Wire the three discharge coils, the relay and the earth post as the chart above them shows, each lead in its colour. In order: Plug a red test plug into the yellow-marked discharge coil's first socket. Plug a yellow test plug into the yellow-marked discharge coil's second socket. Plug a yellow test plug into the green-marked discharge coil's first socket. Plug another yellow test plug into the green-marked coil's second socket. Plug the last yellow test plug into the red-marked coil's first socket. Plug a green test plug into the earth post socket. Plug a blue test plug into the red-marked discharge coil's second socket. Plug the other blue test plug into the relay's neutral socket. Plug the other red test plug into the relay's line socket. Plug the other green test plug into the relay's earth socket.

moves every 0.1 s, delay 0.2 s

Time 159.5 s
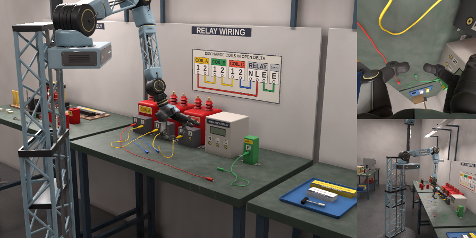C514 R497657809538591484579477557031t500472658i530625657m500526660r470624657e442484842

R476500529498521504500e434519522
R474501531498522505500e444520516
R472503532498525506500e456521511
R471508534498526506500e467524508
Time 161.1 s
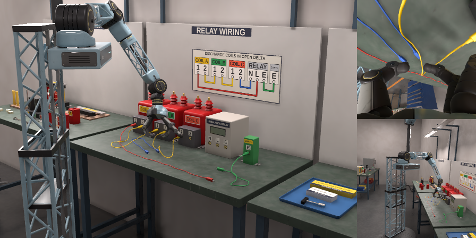C514 R471668838500593463599495486031t500472658i530625657m500526660r470625657e409506853

hold
R497504495500499500500t500501500m500499500
R495509488500498500500t500502499m500497499
R491516480501497500500t500507497i500497503m500488495r500497503
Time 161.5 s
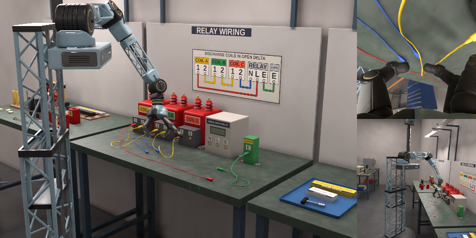C514 R471668837500593463599495486031t500472658i530625657m500526660r470625657e409506853

R490520477501497500500t500501500i500500499m500498500r500500499
R491522480501497500500t500506498i500498502m500491497r500498502
R494520487t500498502i500502498m500505503r500502498
R498517494t500498501m500505502
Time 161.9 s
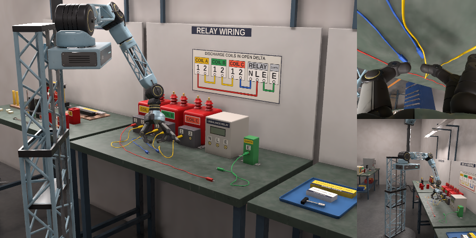C514 R467676829501593464599495491020t500476657i530623658m500519658r470623658e412509853

R503513498
R507507501i500503497r500503497
R509503503
R510501505i500505495
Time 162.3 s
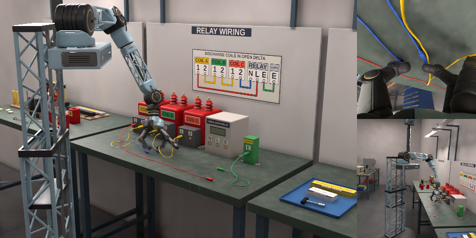C514 R467682827501593464599495491026t500474658i530622660m500524660r470622660e414513853

R509501505i500504496
R507502506
R505505507
R502507507i500505496
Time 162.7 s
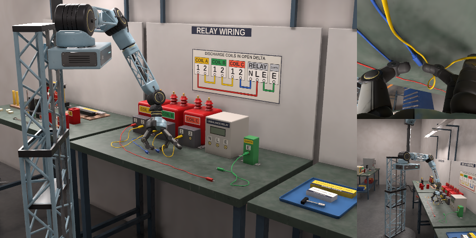C514 R471682829501593464599495491027t500474658i530622659m500524660r470622659e415515852

R500508505i500505495
R499507503i500503496
R499505501
hold
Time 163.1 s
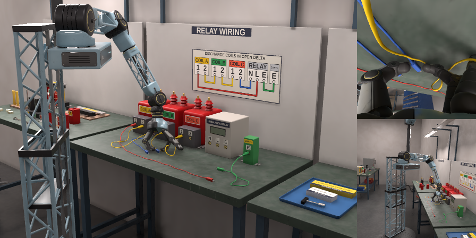C514 R471685832501593464599495491027t500474657i530625656m500524659r470622659e415518852

R500504502i500502499m500500501
Rt500499502i500501500
Ri500501500
Rm500500502
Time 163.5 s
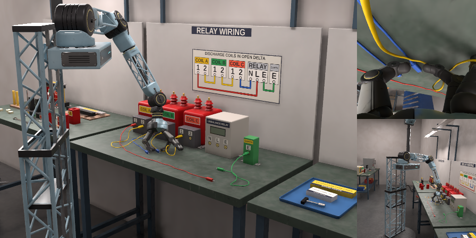C514 R471685832501594465599495491027t500474657i530626655m500524659r470622659e416518852

hold
Rt500501501i500499501m500499501r500502498
R499504501t500504501m500496501
Ri500499501
Ri500499501m500499501r500503497
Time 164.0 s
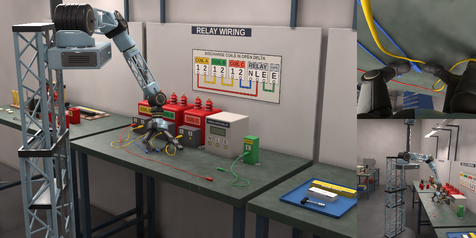C514 R471685832501594465599495491025t500475657i530626656m500523659r470621660e415518852

Rt500503501m500502501
hold
Rt500503501
R501504499
Rt500502501
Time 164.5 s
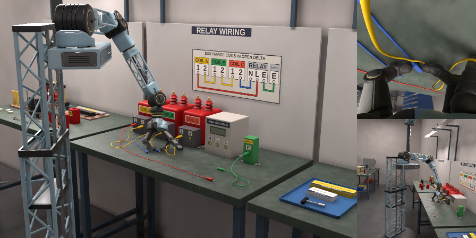C514 R471685832502594465599495491021t500479657i530625657m500523659r470621661e415518852

Rt500502501
Rt500502501
Rt500502501
Rt500502498i500499501m500492497r500503497
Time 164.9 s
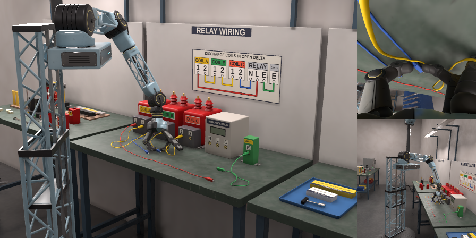C514 R471685832501594465599495491018t500481657i530625657m500523659r470621661e415518852

Rt500510494i500495504m500479490r500499500
Rt500518489i500492507m500469481r500496503
Rt500518489m500472482r500494504
Rt500519489m500473483r500496503
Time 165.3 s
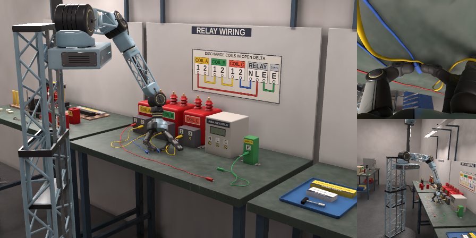C514 R472686832502594465599495491009t500484655i530624657m500516656r470619662e415519852

R499502500t500520488i500490508m500472482r500498502
Rt500521487i500490508m500471481r500499500
hold
Rt500521486m500469480r500498501
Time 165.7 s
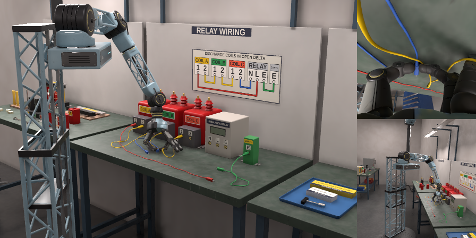C514 R472685832502594465599494491006t500485656i530622660m500515657r470609670e415518852

Rm500469479r500493504
R499501498499499501500
R499498496
R498493491499500501500t500522485i500492506m500469478r500496502
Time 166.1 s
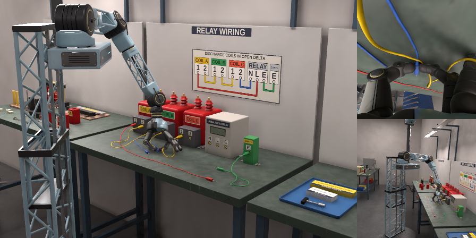C514 R472685832503594465599493491006t500486657i530620661m500515658r470606671e414518852

R498489486500500501500i500492506m500468478
R498488480t500520486i500492506m500470480r500496502
R498488476500499500500t500518489i500492505m500474484r500494503
R498490473499497500500t500515491i500492505m500478488r500493503
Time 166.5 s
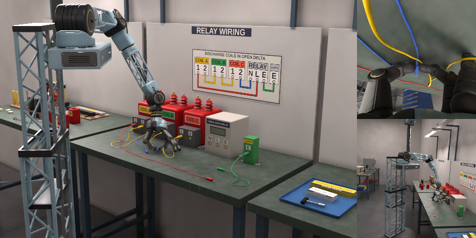C514 R471682828503594465599493491006t500486658i530612668m500515659r470599675e416513852

R497492471499495501500t500512493m500483491r500495502
R497494471500493501500i500496502r500498500
R498496473500492500500t500513492m500481489
R498497480500494500500t500515490m500477486r500501499
